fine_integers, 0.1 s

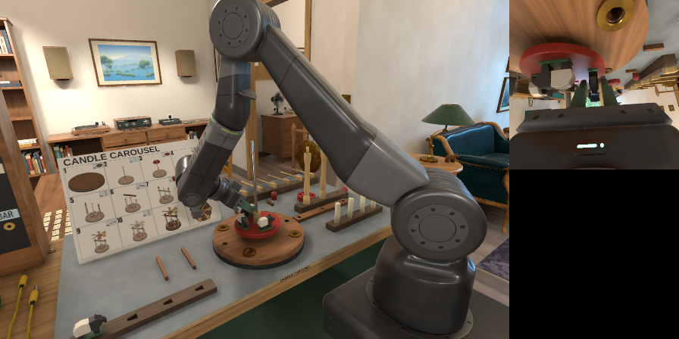R 518 78 958, 1 -75 -66, 100 0 2, 25. Base. Camera -129 443 1319, 82 -49 -31, -53 -85 -4
51768,7772,95837,17248,17043,-7612,2513,0,0,0

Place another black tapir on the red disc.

51743,7766,95846,17263,17047,-7593,2542,8,3,-2
